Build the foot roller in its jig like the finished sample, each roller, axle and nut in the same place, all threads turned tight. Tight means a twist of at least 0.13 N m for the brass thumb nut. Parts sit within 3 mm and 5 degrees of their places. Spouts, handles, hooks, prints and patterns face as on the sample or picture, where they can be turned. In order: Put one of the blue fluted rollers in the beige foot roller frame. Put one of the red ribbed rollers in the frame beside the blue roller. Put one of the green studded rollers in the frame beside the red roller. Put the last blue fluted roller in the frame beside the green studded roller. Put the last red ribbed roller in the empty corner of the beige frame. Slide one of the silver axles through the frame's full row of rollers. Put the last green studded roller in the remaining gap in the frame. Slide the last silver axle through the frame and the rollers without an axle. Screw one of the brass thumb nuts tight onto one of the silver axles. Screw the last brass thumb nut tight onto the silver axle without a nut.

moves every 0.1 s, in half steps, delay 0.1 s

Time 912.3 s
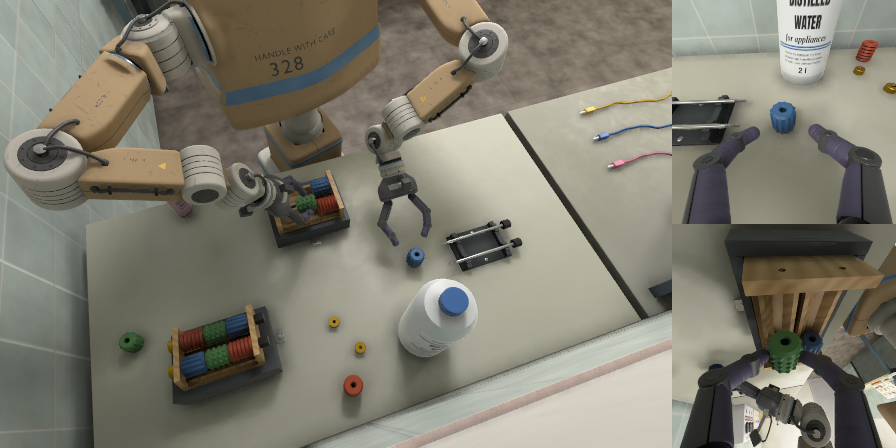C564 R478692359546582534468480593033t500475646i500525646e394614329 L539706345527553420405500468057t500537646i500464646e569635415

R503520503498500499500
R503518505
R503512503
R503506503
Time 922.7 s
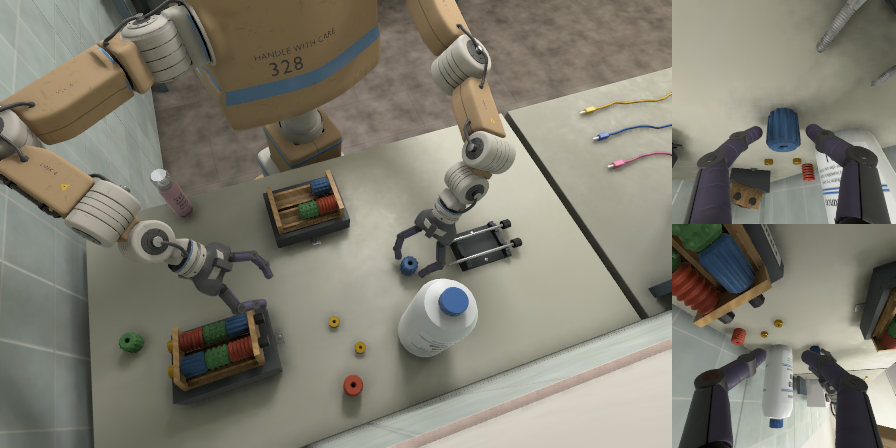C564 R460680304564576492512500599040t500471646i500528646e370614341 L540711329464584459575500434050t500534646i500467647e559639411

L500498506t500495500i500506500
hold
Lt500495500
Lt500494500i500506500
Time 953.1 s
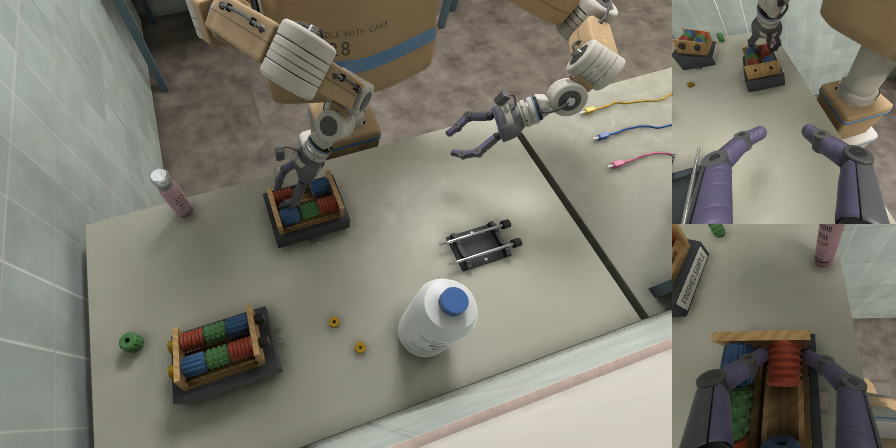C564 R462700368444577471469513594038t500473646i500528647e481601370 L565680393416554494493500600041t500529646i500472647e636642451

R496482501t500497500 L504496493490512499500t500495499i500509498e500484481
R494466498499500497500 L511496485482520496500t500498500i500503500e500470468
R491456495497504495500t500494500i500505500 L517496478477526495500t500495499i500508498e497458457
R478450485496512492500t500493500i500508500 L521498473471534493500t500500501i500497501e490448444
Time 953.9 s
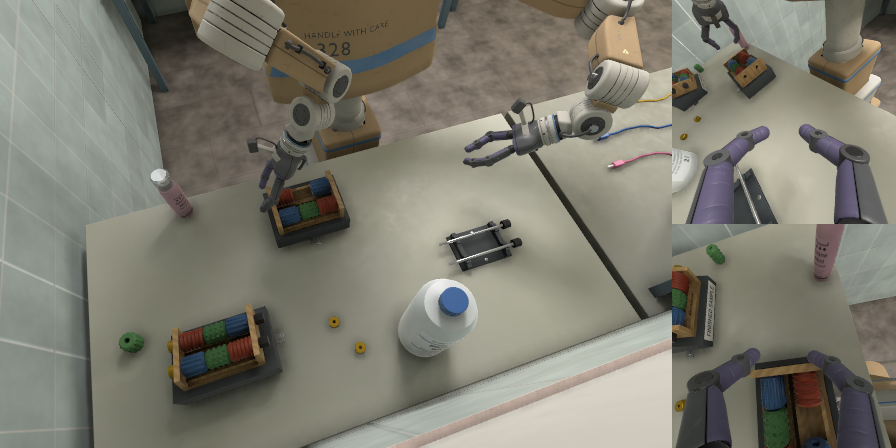C564 R453685359451583474488523596055t500464646i500536647e463584367 L574680383420560507533533588034t500526646i500475646e633626435

R420478427481540467500e346480491 L529500469463540490500e455450437
R419486426481540467500e341498500 L527502469465540491500
R420490429481540467500e341522511 L526502470465542491500
R417494425479540466500e340546521 L529502469463542492500
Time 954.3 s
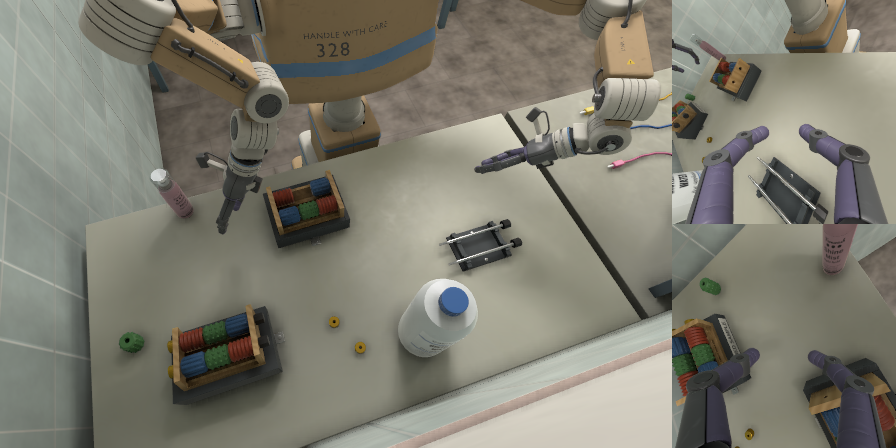C564 R437681343465591475525534591056t500463646i500536647e429579365 L581681376427567514559551562035t500526646i500475647e625614422

R417500425479540468500e352564529 L529504469463542492500
R417504425479540468500e373576536 L528506471463542490500
R419506426481540469500e393582540 L528508471465542491500
R419508426479542468500e414586540 L530510472464542493500
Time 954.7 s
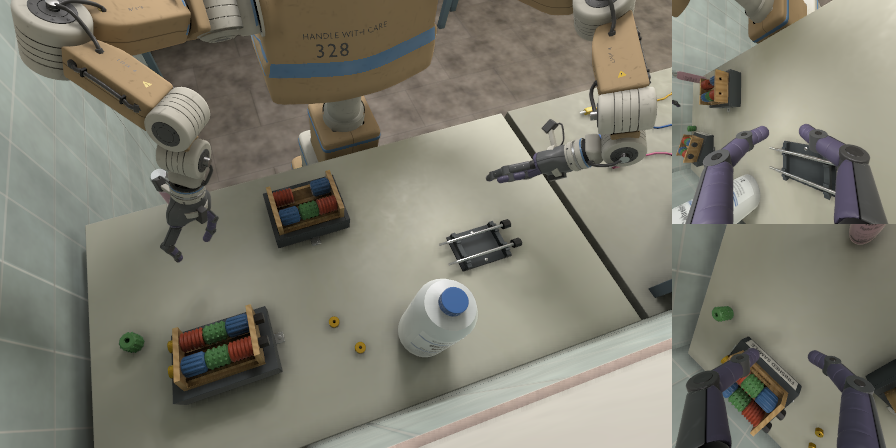C564 R419682325481594470560535572056t500463646i500536647e396591371 L588682368436576516577560524035t500526646i500475647e614608413

R420514429479542468500e435576538 L527510473464540493500
R422520429479540468500e455570530 L529512474463540492500
R426524430479540468500e469558524 L529514474463540492500
R426534435479540468500e483544515 L529516476464538493500e485520487
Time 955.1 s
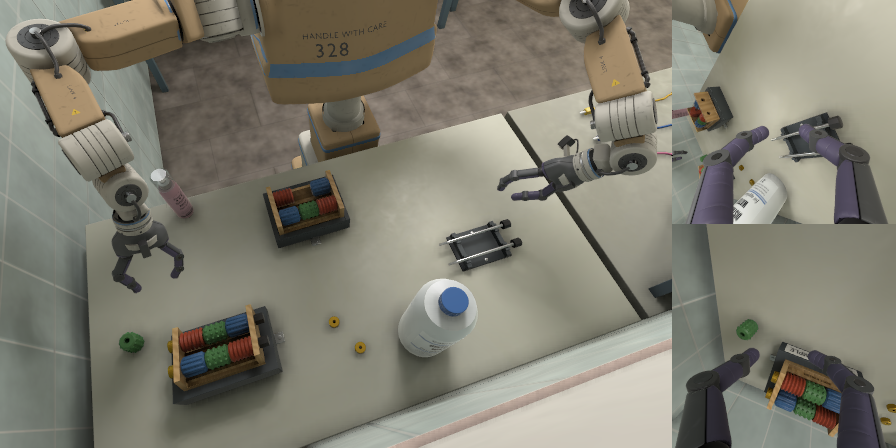C564 R402687309494592462586524545056t500463646i500536647e380609380 L595685361446583513581556482035t500526646i500475647e608608409

R431542438481540469500 L529516476464538493500e482528484
R440544443480536471500 L527518475464540493500e481530486
R454542454483530476500 L527520475464542493500e490526491
R471530472486522483500 L526520477463542492500e500518500
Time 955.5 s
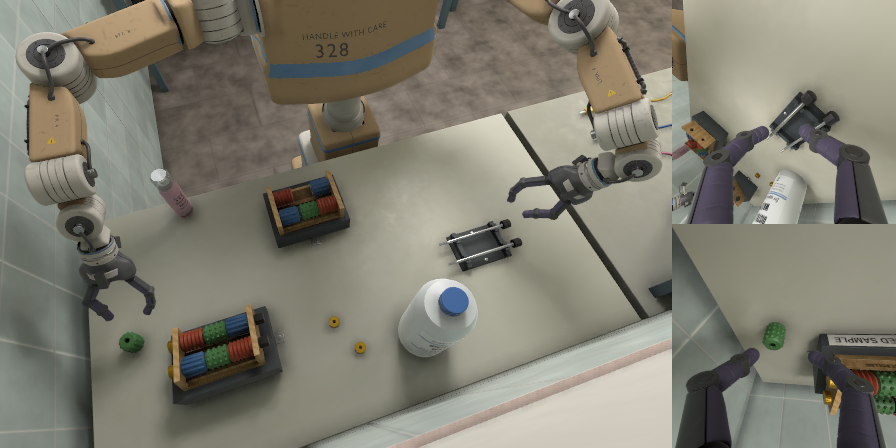C564 R387697295502587451598507516056t500463646i500536647e377616382 L601689354453588506572542445035t500526646i500475647e606612407

R486518483491514489500 L527524481463540492500
R496508492495506494500 L525526481464538493500
L523526480464540493500
R504496501498500499500 L520524483468536494500
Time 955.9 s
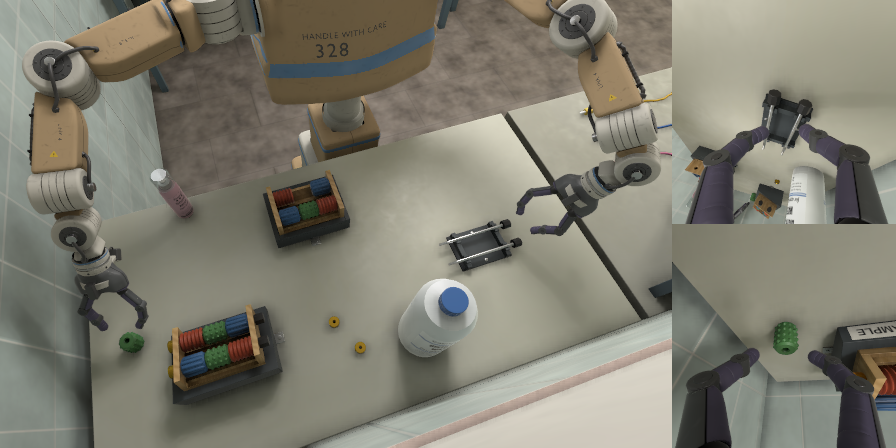C564 R384701292504584446600500507056t500463646i500536647e378619381 L607695349458591496551520417035t500526646i500475647e607615407

R503496503 L516522488472530495500e506526502
L513516493480520498500e504524501
R501496503 L509508497486512498500e500518500
L504502501492506498500e493514496
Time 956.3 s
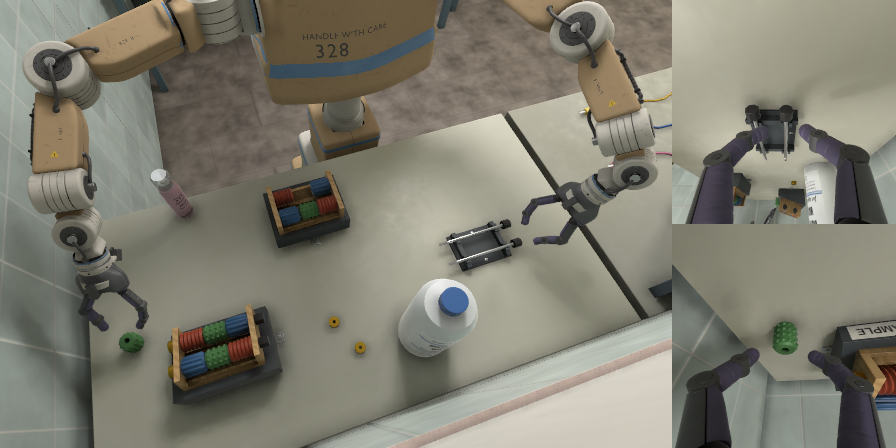C564 R384701292504584446600500507056t500463646i500536647e378619381 L610700345459591488533502406035t500526646i500475647e610619409

hold
hold
L501498504500500500500
hold
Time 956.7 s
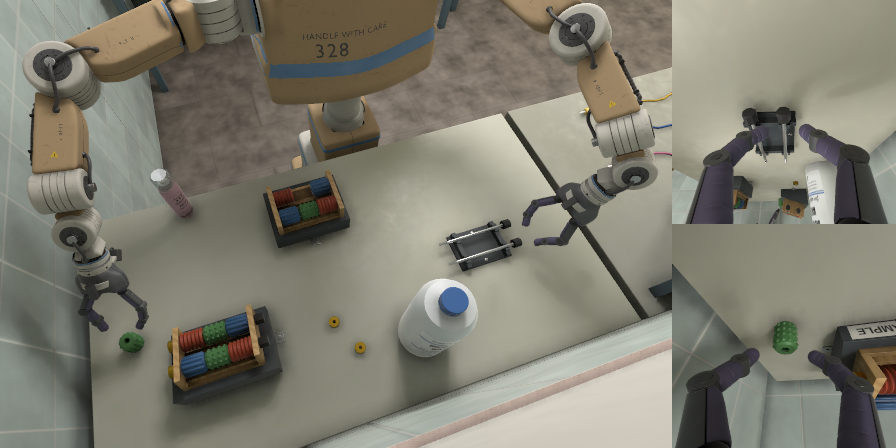C564 R384701291504584446600500507056t500463646i500536647e378619381 L610700345460591486532500405035t500526646i500475647e609620408

hold
L498496506
hold
R503494505
R505494506
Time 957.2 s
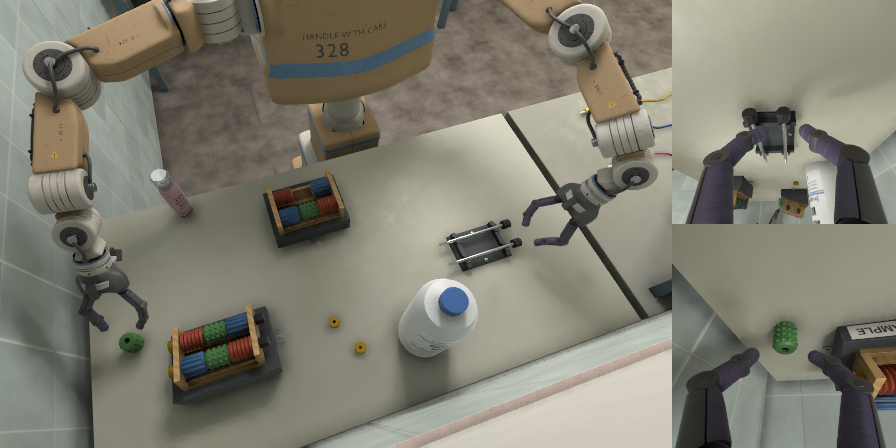C564 R384701291504584446600500507056t500463646i500536647e378619381 L610700345460591487532500405035t500526646i500475647e609620408

hold
hold
L498504506t500498500i500502500
L498510506t500495499i500505499
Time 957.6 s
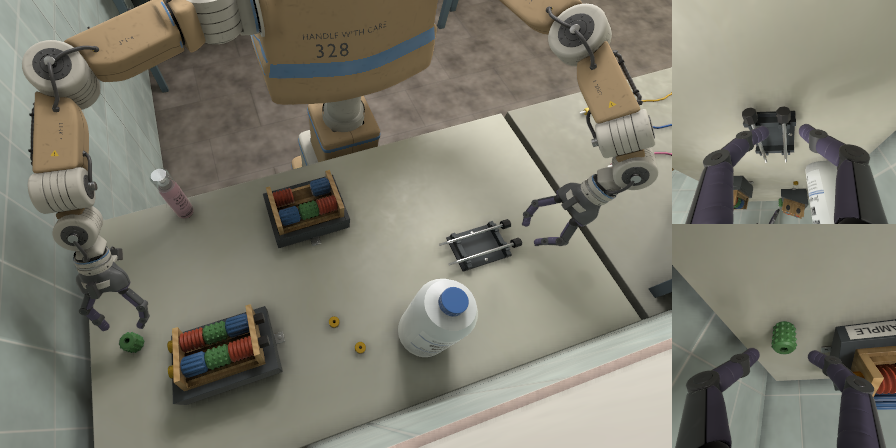C564 R384701292504584446600500507056t500463646i500536647e378619382 L610701345460591487532500405035t500526646i500475647e609620408

L494520505t500499500i500501500
L491528503i500501500
L489532501t500501500
L489532503
